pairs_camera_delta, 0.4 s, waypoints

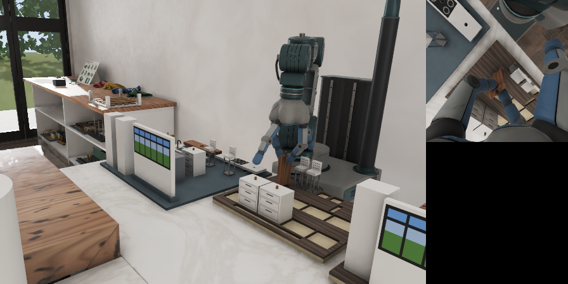R 200 37 943, -3 96 28, 64 24 -73, 9, tips 0 -14 157, 116 0 145, 0 14 157, -115 0 145. Base. Camera 404, 3 -96 -28

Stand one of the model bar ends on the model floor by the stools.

position x=+1 y=+2 z=+0 rotation rx=-0.1 ry=+0.0 rz=-0.2 grip=-9 thumb thumb_x=+0 thumb_y=+2 thumb_z=-1 index index_x=+0 index_y=+0 index_z=+0 middle middle_x=+0 middle_y=-3 middle_z=-1 ring ring_x=+0 ring_y=+0 ring_z=+0 | base forward=+0 left=+0 turn_left=+0.0
